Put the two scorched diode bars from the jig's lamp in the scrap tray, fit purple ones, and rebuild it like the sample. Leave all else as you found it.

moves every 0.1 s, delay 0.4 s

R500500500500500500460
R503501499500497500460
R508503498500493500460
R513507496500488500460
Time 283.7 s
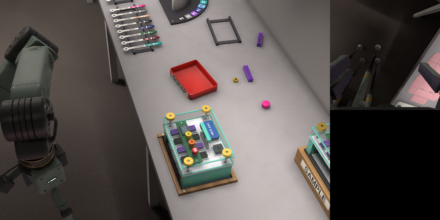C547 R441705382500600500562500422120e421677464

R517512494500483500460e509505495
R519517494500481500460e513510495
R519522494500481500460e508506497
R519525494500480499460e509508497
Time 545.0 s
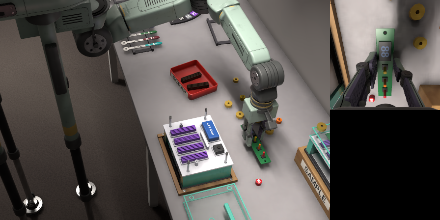C547 R565770480500600500596500527031e528702562

R455471491e497493500
R451479490e500499499
R448490489e501500497
R447497489
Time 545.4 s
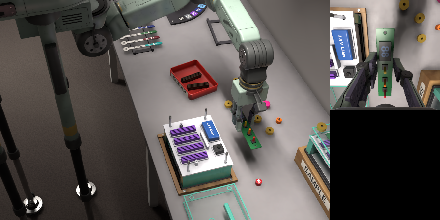C547 R553751478501600500596499527031e525694564

R448501489
R455502491e503502491
R467510494e508516491
R483518496e508518494
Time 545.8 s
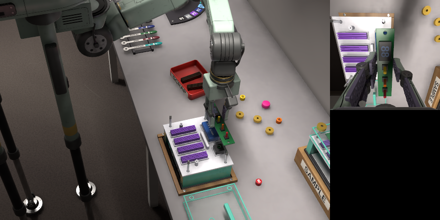C547 R532743474501600500596499527031e525692564

R493521498e506515498
R497517499e503508500
R500510500e502506501
Re501503501
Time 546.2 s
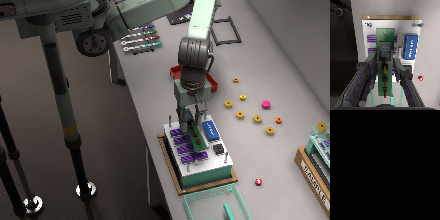C547 R516745471501600500596499527031e526693560

R500501500
hold
R500500500
hold
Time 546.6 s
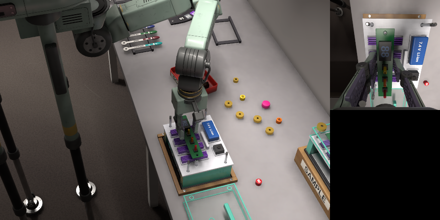C547 R514752470500600500596500527031e527697559

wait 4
R500505500
R500509500500501500500
R500512500
R500511500
R500509500
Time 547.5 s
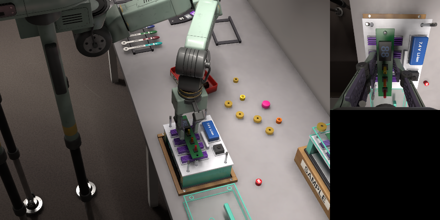C547 R514752470500600500596500527031e527698559

R500505500
R500502500
hold
hold
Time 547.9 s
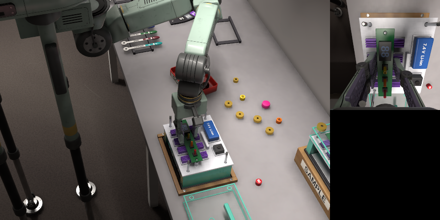C547 R514757470500600500596500526031e528700559

R500506500
R500509500
R500511500
R500513500
R500513500
hold
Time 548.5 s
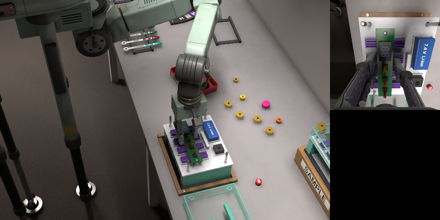C547 R514757470500600500596500526031e528700559

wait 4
R500509500
R500505500
R500501500
R500497500
R500496500
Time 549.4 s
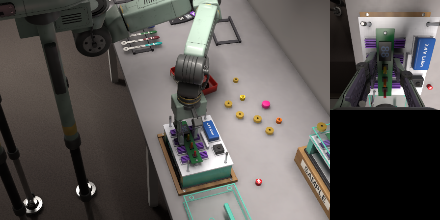C547 R514758470500600500596500527031e528700559

hold
hold
hold
hold
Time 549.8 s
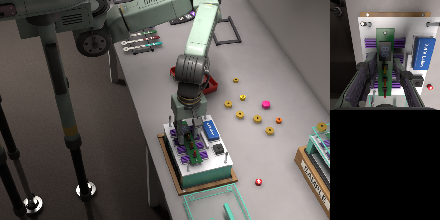C547 R514757470500600500596500526031e528700559

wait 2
R500501500
R500502500500500499513
hold
R500500500500500500500
hold
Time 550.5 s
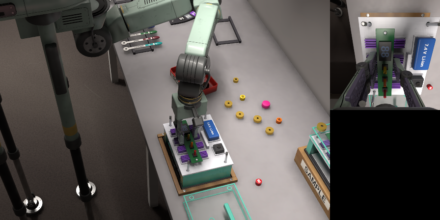C547 R514757470500600500596500526031e528700559

hold
hold
R500499500
R500494500
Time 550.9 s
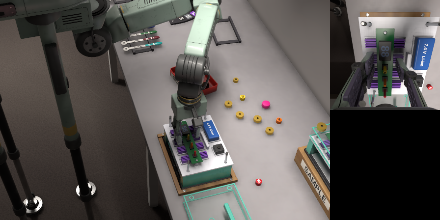C547 R514757470500600500596500526044e528700559

R500486500500500500484
R500475500
R501468499
R504474492
R508484482
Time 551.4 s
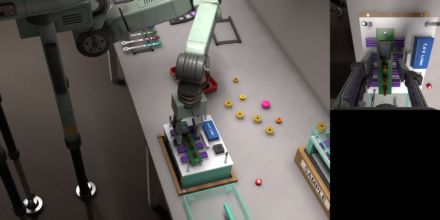C547 R514756470500600500596500526044e528699559

R514493469
R519498459
R521502453
R522505451
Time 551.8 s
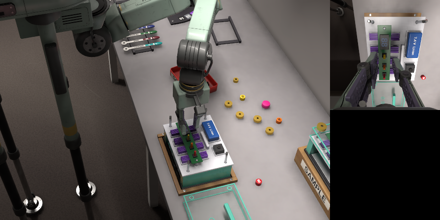C547 R516744468500600500596500526028e526694558

R523510452
R522515453
R522520454
R521523455
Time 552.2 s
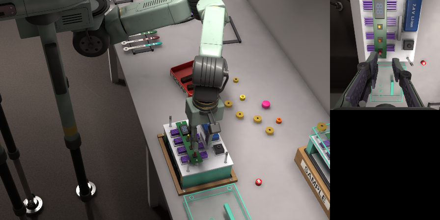C547 R522743453499600501596500526028e527694542

R521522456499499499500
R519519458
R514514469
R509510480
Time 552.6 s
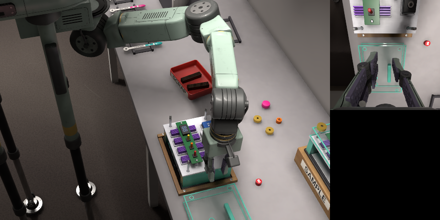C547 R533750430499600501596501526028e526698522

R505505491
R502502497
hold
hold
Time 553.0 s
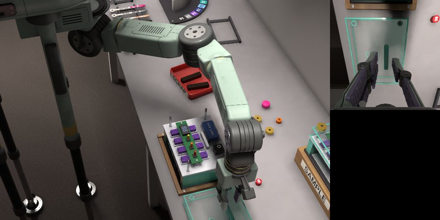C547 R540757415499600501596501527028e521704504

R501505500
R501511500
R500518500
R499522500
R500520500
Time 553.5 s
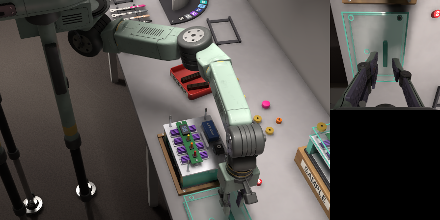C547 R541758414500600500596500527028e520705501

R500517500
R500512500
R500506500
R500502500
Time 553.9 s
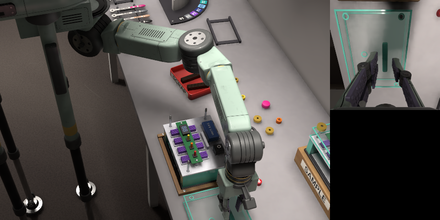C547 R541765414500600500596500527028e521708502

R500501500
R500501500500500500479
R500500500
hold
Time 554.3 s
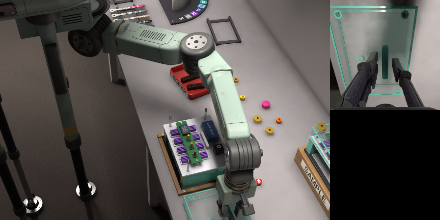C547 R541770414500600500596500527028e522711502

hold
hold
hold
hold
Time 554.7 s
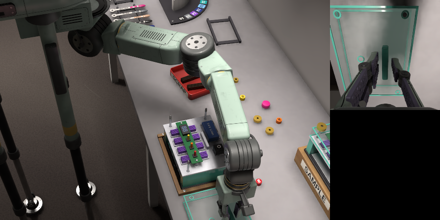C547 R541770414500600500596500527022e522711502

hold
hold
hold
R500493500
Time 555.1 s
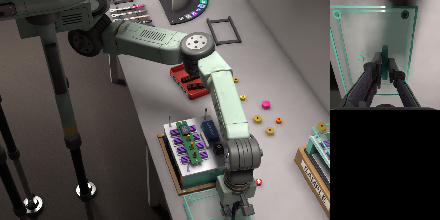C547 R541770414500600500596500527012e522711502

R500484500
R500470500
R500458500
R499451502
R498449506
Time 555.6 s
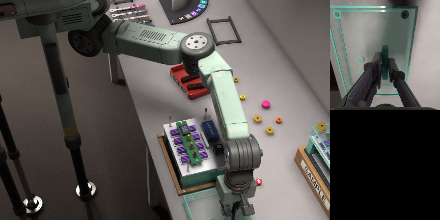C547 R541770414500600500596500527012e522711502

R496451516
R494458527
R491471539
R489483547
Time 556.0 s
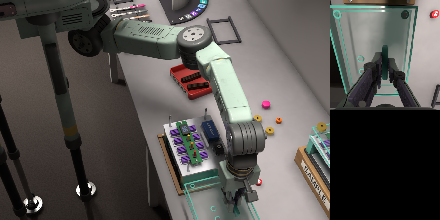C547 R541753414500600500596500527012e519703501

R488493551
R488497551
R487500552
R488500553e505501553
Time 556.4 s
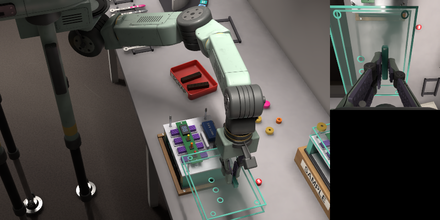C547 R538736424501600500596499527012e521693512

R488501552
R489501549501501501500
R490505539
R493509527
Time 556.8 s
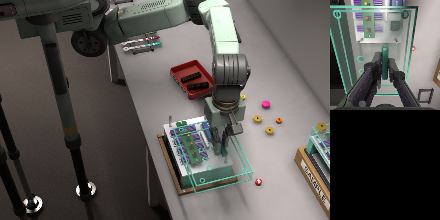C547 R533734446501600499596499527012e526690535

R497513514
R499513505
R500508501
hold
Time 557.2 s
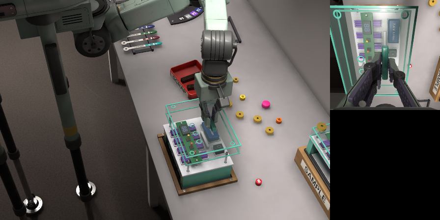C547 R528735466501600500596499526012e525690555

hold
hold
hold
hold
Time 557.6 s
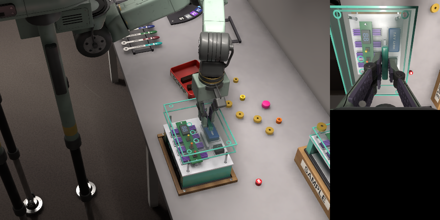C547 R527739470500600500596500526012e526693559

hold
R499505500
R499510500
R500515500
R501516500
R500514500499499500500
R500512500
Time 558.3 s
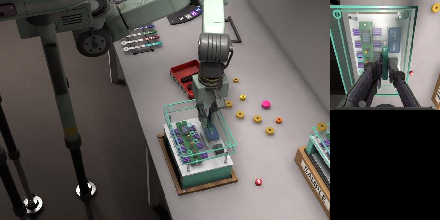C547 R527741470500600500596500526012e526693559

R500508500
R500504500
R500501500
hold
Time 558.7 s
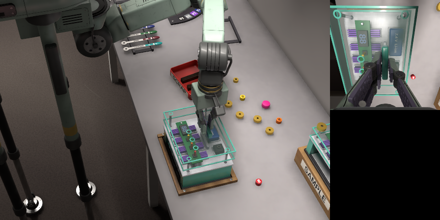C547 R527748470500600500596500527012e527696560

hold
R500504500500501500500
R499508500
R499508500
R500505500
